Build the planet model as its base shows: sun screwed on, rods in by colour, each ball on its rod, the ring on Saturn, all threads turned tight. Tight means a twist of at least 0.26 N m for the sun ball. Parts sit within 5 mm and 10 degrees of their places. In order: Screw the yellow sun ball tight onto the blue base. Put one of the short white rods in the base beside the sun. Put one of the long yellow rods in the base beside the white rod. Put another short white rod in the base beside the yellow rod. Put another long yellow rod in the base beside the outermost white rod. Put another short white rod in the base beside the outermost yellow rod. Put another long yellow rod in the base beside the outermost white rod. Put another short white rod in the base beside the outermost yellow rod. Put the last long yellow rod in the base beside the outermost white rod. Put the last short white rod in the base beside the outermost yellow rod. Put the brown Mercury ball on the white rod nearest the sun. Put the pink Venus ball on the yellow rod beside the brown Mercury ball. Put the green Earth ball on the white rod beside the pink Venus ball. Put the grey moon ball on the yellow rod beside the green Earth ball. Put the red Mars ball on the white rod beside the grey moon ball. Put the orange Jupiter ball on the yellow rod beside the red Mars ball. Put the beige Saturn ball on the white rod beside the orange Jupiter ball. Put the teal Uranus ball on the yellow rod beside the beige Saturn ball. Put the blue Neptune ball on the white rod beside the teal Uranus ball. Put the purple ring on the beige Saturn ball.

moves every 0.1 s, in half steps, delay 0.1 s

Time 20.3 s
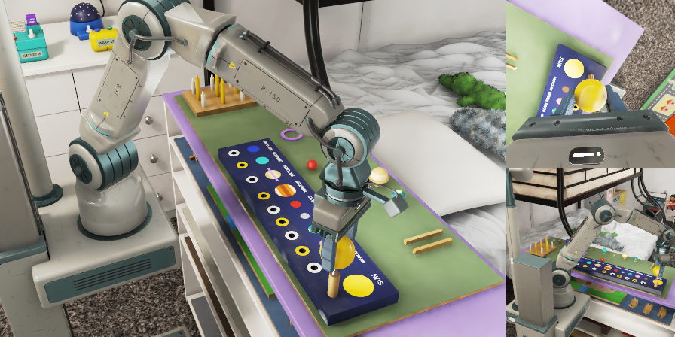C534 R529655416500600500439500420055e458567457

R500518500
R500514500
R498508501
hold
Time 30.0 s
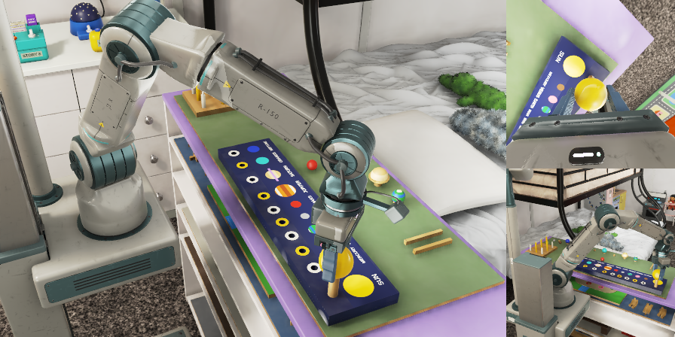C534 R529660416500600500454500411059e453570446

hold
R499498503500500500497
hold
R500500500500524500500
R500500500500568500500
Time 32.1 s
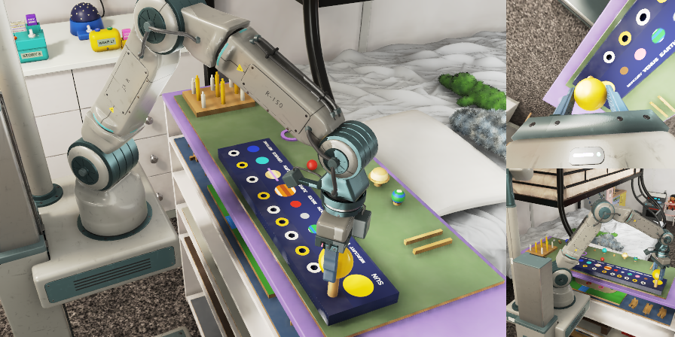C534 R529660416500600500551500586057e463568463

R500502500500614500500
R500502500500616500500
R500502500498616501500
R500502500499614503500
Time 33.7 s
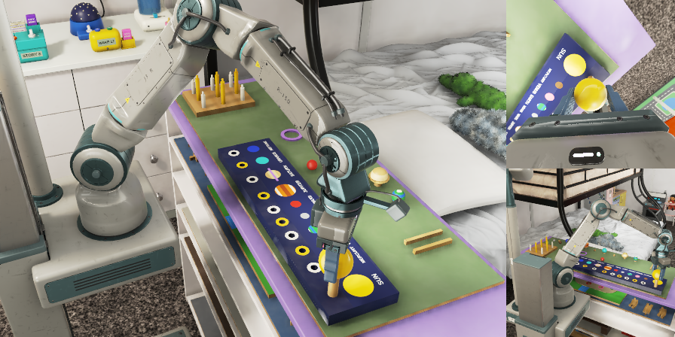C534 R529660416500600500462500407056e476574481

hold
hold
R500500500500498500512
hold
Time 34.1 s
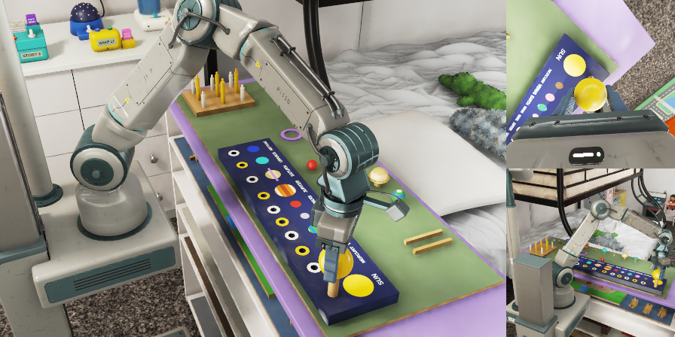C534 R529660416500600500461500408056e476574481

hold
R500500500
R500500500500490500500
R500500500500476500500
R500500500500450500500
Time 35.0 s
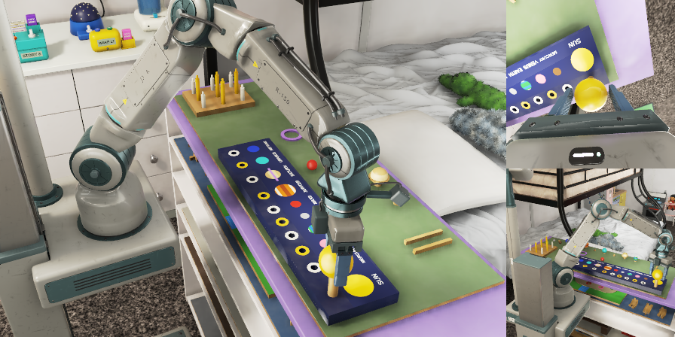C534 R529660417500600500516500401068e473572477

R500498500502388499500
R500500500502388499500
R500500500501388497500
R500500500501388497500
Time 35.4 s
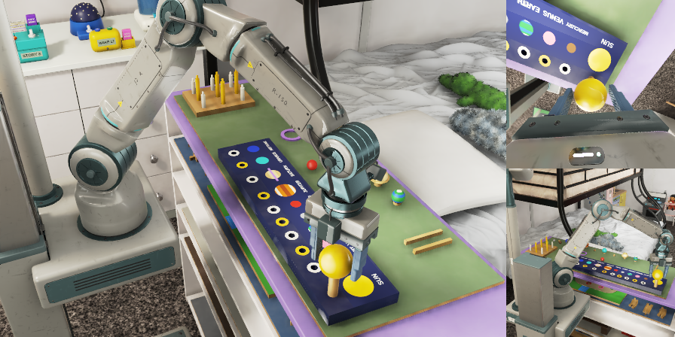C534 R529660416500600500576500435068e469570473

R500500500500388500500
R500500500500388500500
R501500502500388500500
R500498500502388499500e482496473
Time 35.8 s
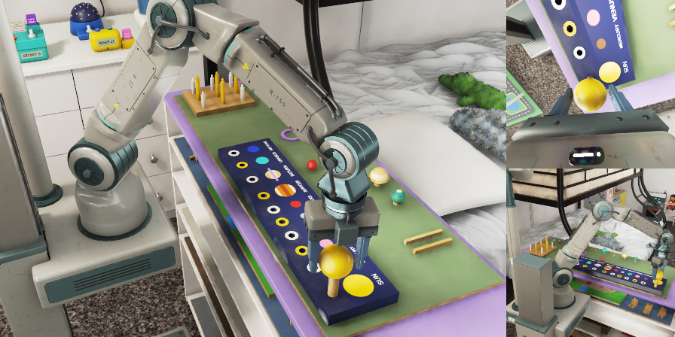C534 R529660416500600500598500520068e466569468

R500500500500388500500
R499500498500388500500
R498500501500388500500
R500500500502388499500
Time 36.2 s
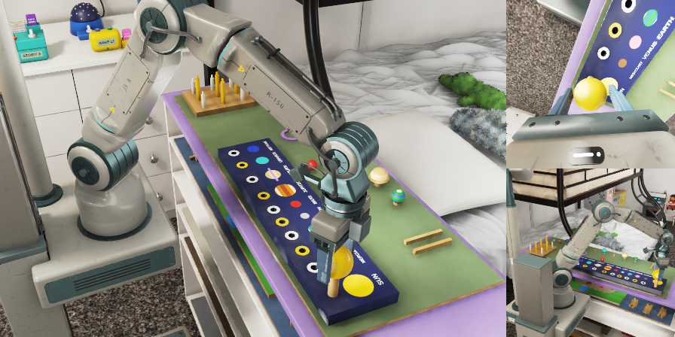C534 R529660416500600500553500584068e463568464

R500500500502388499500
R500500500502388499500
R501498502499388498500
R500500500499388498500
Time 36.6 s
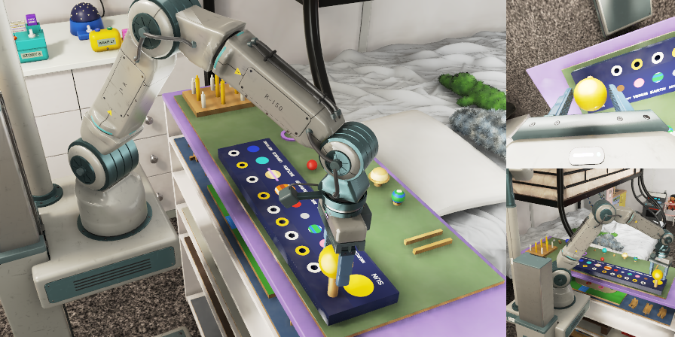C534 R529660416500600500486500599068e461568460

R500500500500388500500
R500500500502388499500
R500500500502388499500
R498500501500386500500
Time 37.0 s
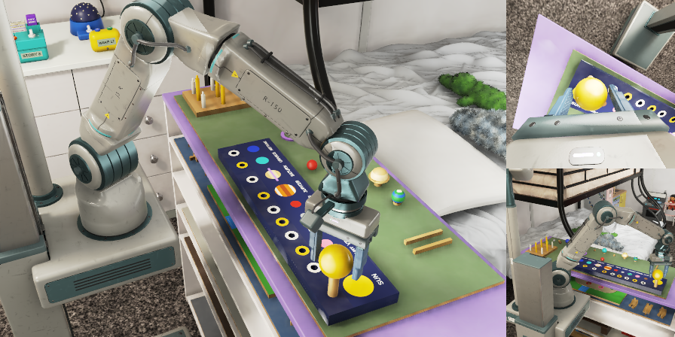C534 R529660416500600500413500550068e458568456

R500500500500386500500
R500500500501388497500
R500500500501388497500
R500498500500388500500
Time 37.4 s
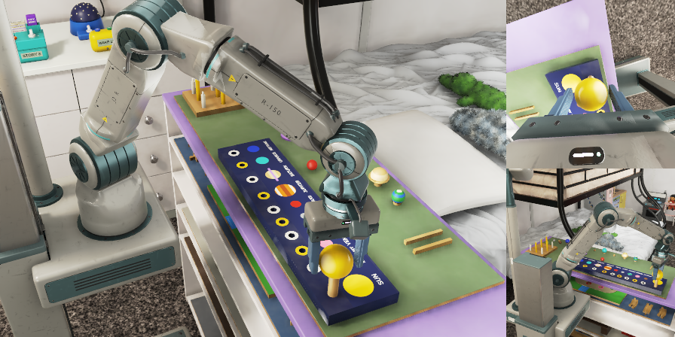C534 R529660416499600500402499481068e456569451

R500500500500388500500e485508469
R500500500502412499500
R497500499502456499500
R501498502500488500500
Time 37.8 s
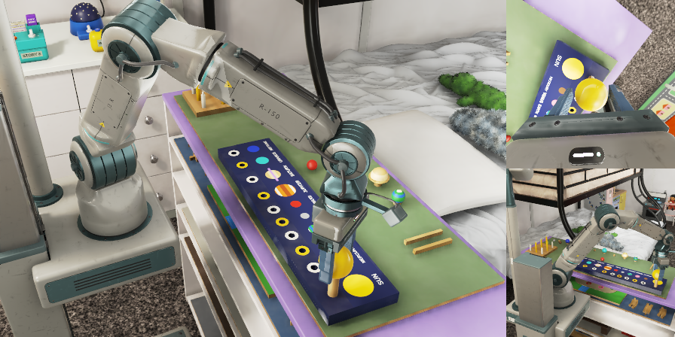C534 R529660416500600500449500414068e453570446

hold
R500500500500500500497
R499500498500500500496
R500500500500502500497
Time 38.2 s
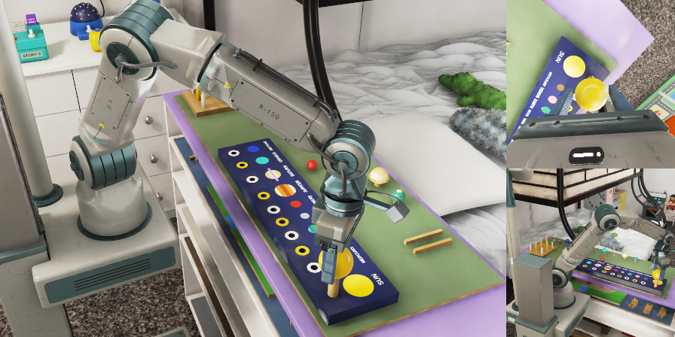C534 R529660416500600500454500411065e453570446

hold
R500500500500500500497
hold
R500500500500500500497
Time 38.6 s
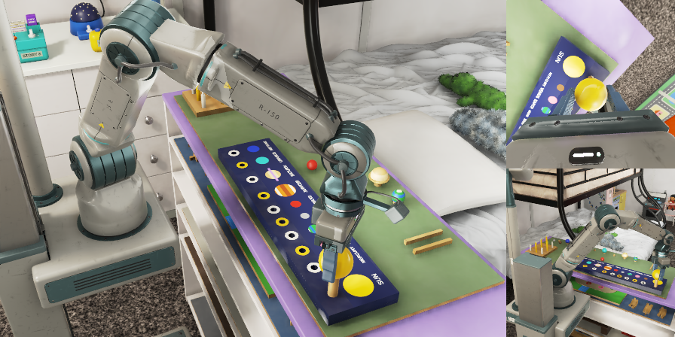C534 R529660416500600500454500411059e453570446

hold
R500500500500500500497
hold
R500500500500524500500
R500500500500568500500
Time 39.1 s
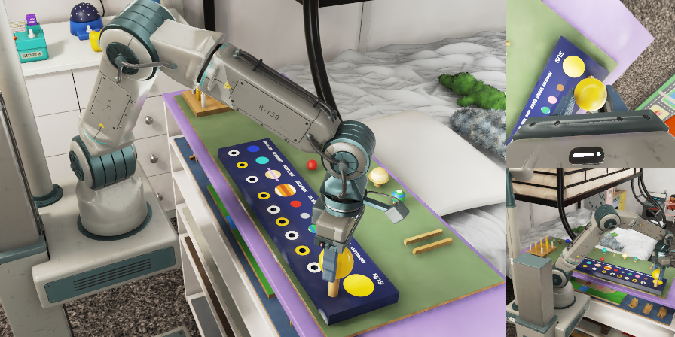C534 R529660416499600500454500411057e453570446

R500500500500600500500
R500500500500612500500e509494518
R500500500498614501500
R500502500499614503500
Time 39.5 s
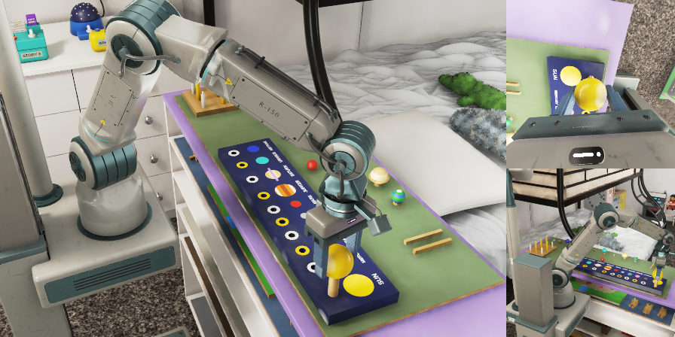C534 R529660416500600500417500445057e454569449

R500502500499612503500
R500502500499612503500
R500502500499614503500
R500502500501614502500
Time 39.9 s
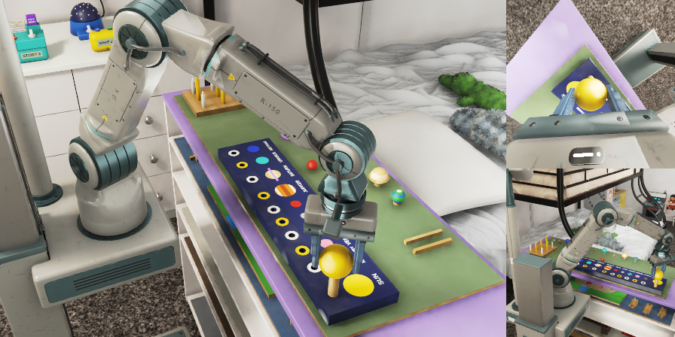C534 R529660416500600500403500523057e457568454

R500502500501614502500
R500502500499612503500
R500502500499612503500
R500502500501614502500
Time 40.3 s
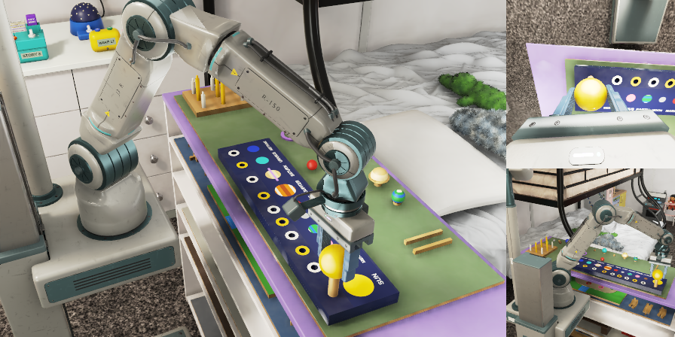C534 R529660416501600499459501591057e459568459

R500502500501614502500
R500502500501614502500
R500502500501614502500e510502512
R500502500501614502500
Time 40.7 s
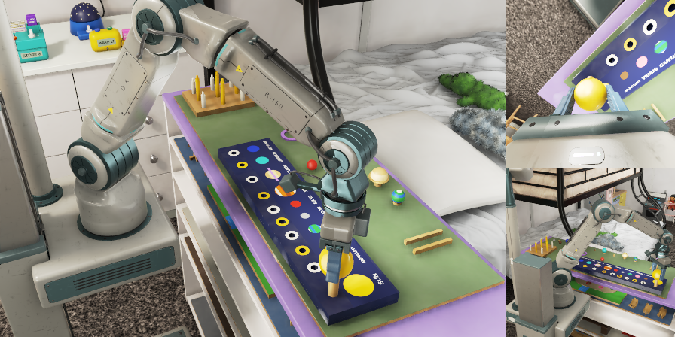C534 R529660416500600500538500592057e462568463

R500502500500612500500
R500502500500612500500
R500502500500614500500
R500502500501614502500
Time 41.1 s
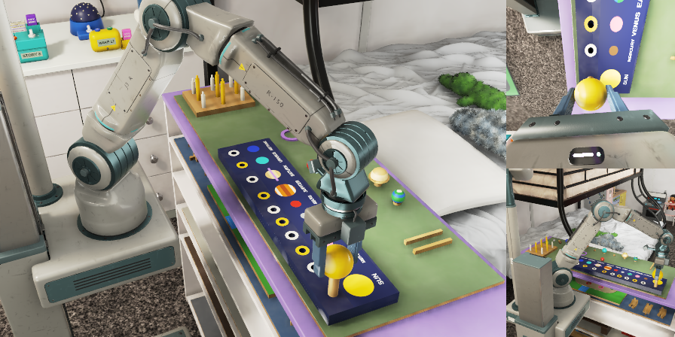C534 R529660416500600500589500545057e465568466

R500502500499614503500
R500502500499612503500
R500502500498588501500
R500502500500546500500
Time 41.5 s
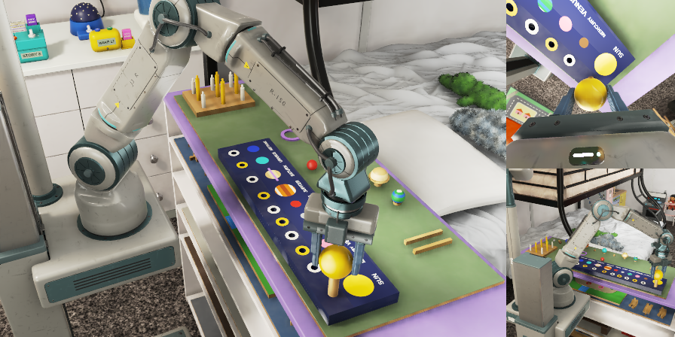C534 R529660416500600500594500466057e468569471

hold
hold
R500502500501536502500
R500502500499572503500
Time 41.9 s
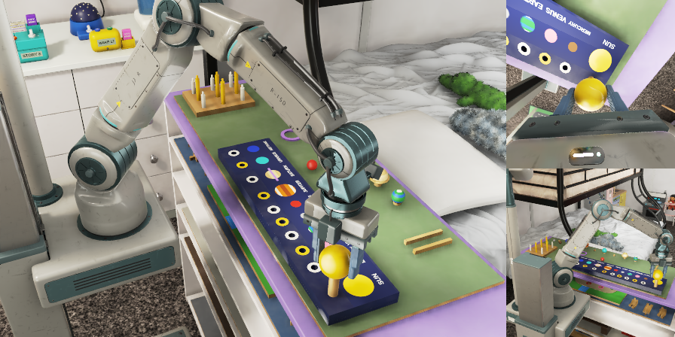C534 R529660417500600500579500439057e469569472

R500502500498588501500
R500502500500590500500
R500502500500592500500
R500502500498592501500
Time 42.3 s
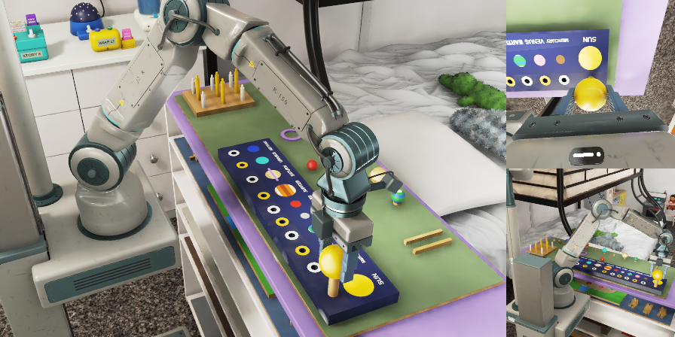C534 R529660417500600500542500409057e471571475

R500502500500590500500e513508513
R500502500500584500500
R500502500500554500500
R500502500499522503500
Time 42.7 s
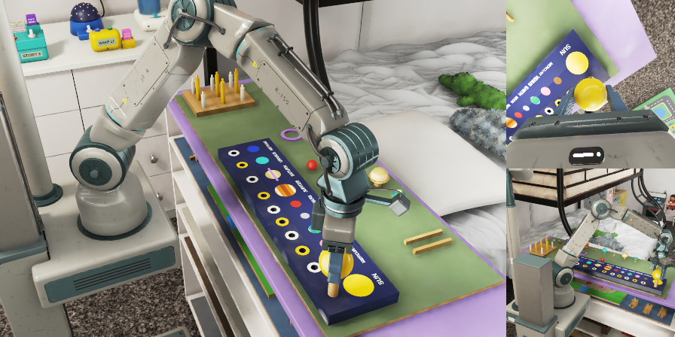C534 R529660417500600500471500404057e474572479

hold
R500502500500500500500
hold
R500502500500498500511
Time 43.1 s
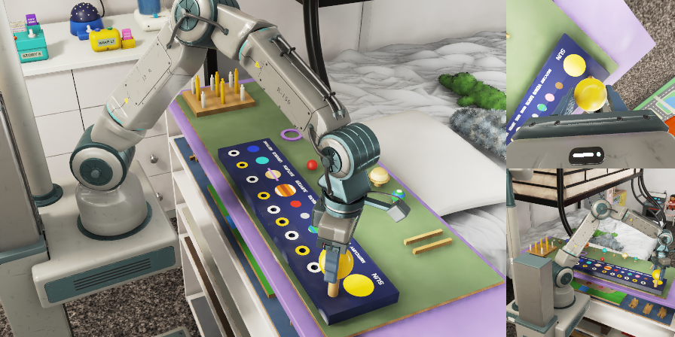C534 R529660417500600500461500408057e475573479

hold
hold
hold
R500500500500498500500
R500500500500484500500
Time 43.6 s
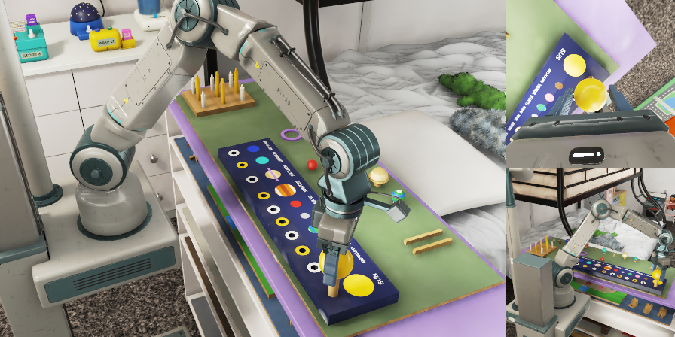C534 R529661417500600500462500407068e475573479

R500500500500466500500
R500498500499434498500
R500500500499406498500
R500500500502392499500
